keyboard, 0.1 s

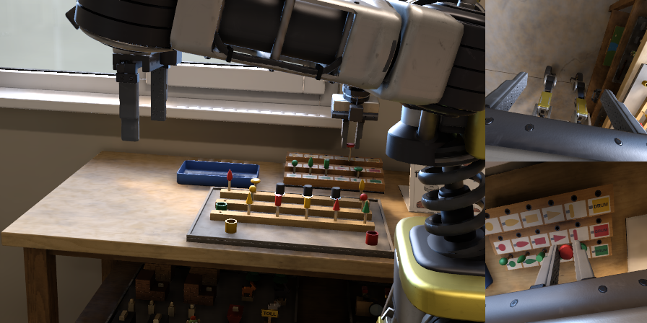R 287 391 1535, 1 98 19, 100 0 -7, 20. L -121 187 813, 0 100 0, 16 0 99, 110. Base. Camera 502, 1 28 96, 100 -4 0

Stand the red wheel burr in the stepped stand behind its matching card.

R> d7 f3 w7 x10
